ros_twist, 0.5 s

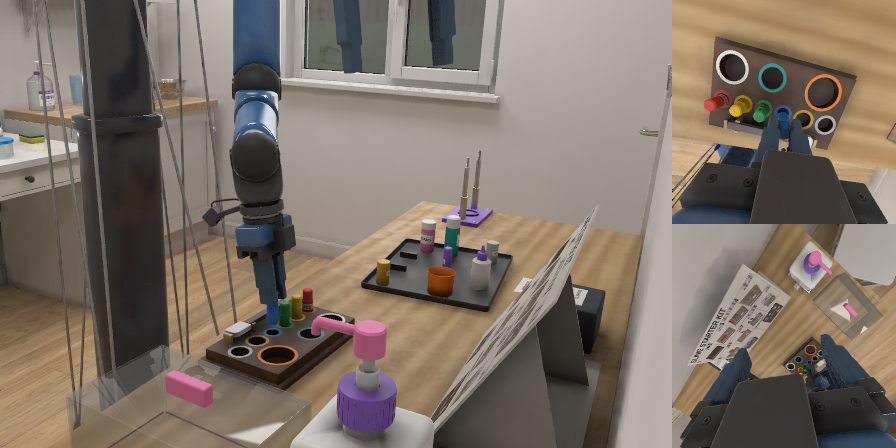R 732 -84 483, 15 3 -99, -36 -93 -8, 94. L 432 -14 94, 14 5 -99, 34 -94 0, 16. Base. Camera 1193 -606 517, -69 66 -30, 68 73 4

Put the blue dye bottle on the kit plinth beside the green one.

right_twist: {linear: {x: 0.000, y: 0.000, z: 0.000}, angular: {x: 0.00, y: 0.00, z: 0.00}}
right_gripper: {position: 0.094}
left_twist: {linear: {x: 0.000, y: -0.001, z: -0.018}, angular: {x: 0.00, y: 0.00, z: 0.00}}
left_gripper: {position: 0.011}
cmd_vel: {linear: {x: 0.000, y: 0.000}, angular: {z: 0.000}}
